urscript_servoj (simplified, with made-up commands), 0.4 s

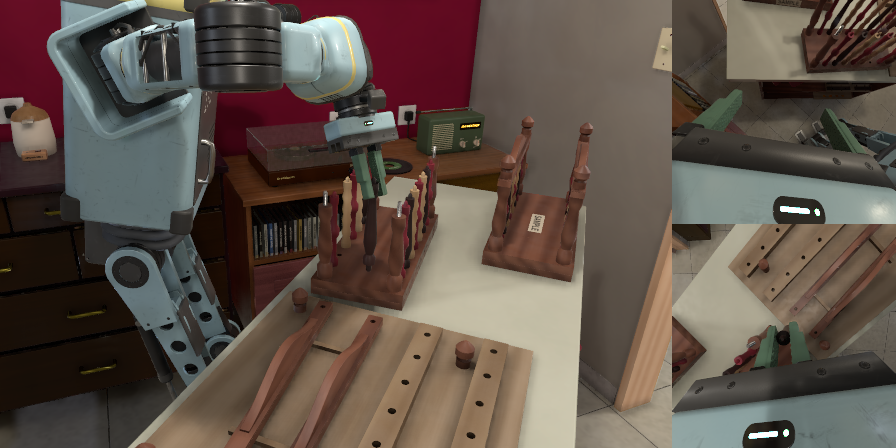R joints 121 57 -114 128 -104 94 -52, 391 -329 251, 21 -37 -91, -86 -51 1, 16. L joints 127 104 -109 137 96 -60 -7, 339 350 295, 49 -42 -77, -64 -77 0, 110. Torso joints 511. Base. Camera 265 -1178 585, 7 90 -42, 100 -7 2
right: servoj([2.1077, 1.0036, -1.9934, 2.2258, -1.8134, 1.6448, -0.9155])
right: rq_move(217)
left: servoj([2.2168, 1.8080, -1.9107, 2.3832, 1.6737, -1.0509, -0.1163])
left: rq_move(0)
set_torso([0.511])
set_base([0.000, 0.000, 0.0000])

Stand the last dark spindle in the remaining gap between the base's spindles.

right: servoj([2.0545, 0.6910, -1.9237, 2.1694, -1.7329, 1.6355, -0.7475])
right: rq_move(254)
left: servoj([2.2137, 1.8080, -1.9154, 2.3822, 1.6717, -1.0476, -0.1179])
set_torso([0.513])
set_base([0.000, 0.000, -0.0001])
